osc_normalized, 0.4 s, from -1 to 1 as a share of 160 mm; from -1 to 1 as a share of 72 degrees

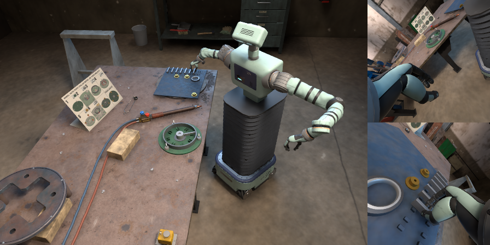R -13 -669 50, 1 1 -100, 63 -78 0, 3, tips 12 32 103, 16 47 105, 3 48 104. L 298 518 243, 0 0 -100, -64 77 0, 19, tips 13 -24 104, 18 -56 106, 3 -55 105. Base. Camera 1301 1000 1361, -42 -61 -67, -79 62 -7

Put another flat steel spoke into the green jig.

[-0.005, -0.002, 0.204, 0.000, 0.000, 0.000, 1.00, 0.002, 0.003, -0.001, 0.003, -0.012, -0.008, -0.002, -0.001, 0.006, 0.000, 0.000, 0.000, 0.000, 0.000, 0.000, 0.53, 0.000, 0.000, 0.000, 0.000, 0.000, 0.000, 0.000, 0.000, 0.000, 0.000, 0.000, 0.000]
